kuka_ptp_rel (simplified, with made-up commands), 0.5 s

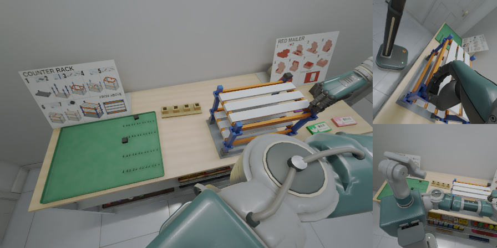R joints 86 123 -97 58 127 -106 -127, 39 -656 1136, 1 0 -100, 46 89 1, 20, tips 15 28 123, 23 62 124, 6 62 123, -10 43 56, -22 42 51. Torso joints 858. Base. Head -41 57. Camera 101 -43 1567, 41 -36 -84, -66 -76 0

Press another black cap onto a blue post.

PTP_REL {A1 -2.33, A2 1.37, A3 4.82, A4 2.12, A5 -0.06, A6 -1.88, A7 2.27}
GRIP(5.1)
SET_thumb({thumb_x -2.6, thumb_y -17.9, thumb_z 10.0})
SET_index({index_x 0.8, index_y 9.0, index_z 4.6})
SET_middle({middle_x 0.6, middle_y 7.7, middle_z 4.8})
